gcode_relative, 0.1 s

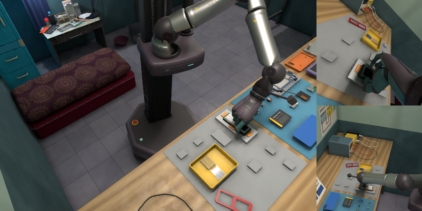R 521 147 828, 2 0 -100, 32 -95 1, 22, tips 16 21 108, 18 70 108, 7 45 64, -10 42 56, -22 41 51. Base. Camera 886 -327 1550, -62 21 -76, 34 94 -2

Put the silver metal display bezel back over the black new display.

G91 G1 X-0.2 Y0.0 Z-1.1 A0.0 B0.0 C0.0 S6.6
